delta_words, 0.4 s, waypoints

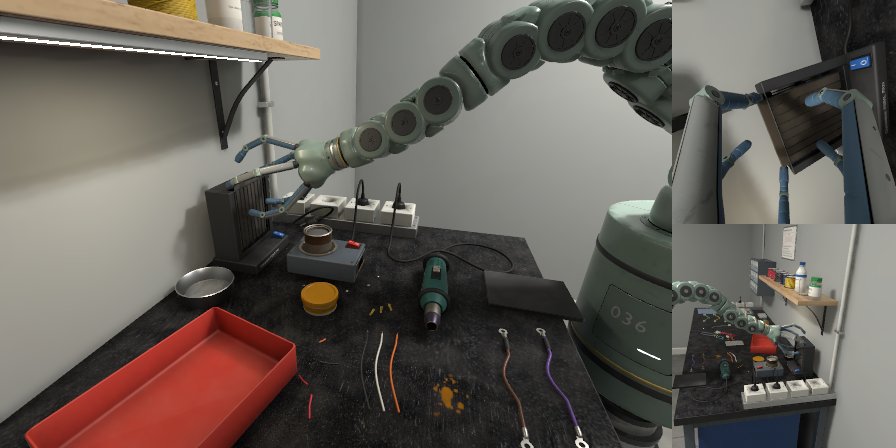R -182 208 687, -89 37 28, -17 29 -94, 114, tips 0 -65 192, 57 -18 191, 35 48 191, -38 52 191, -56 -18 191. Camera 386, 0 40 92, 100 1 0

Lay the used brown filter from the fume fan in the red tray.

R left 2 up 58 away 1 tipaway 1 tipleft 4 close 2t500503500i501500500m501502500r502498500l499499500
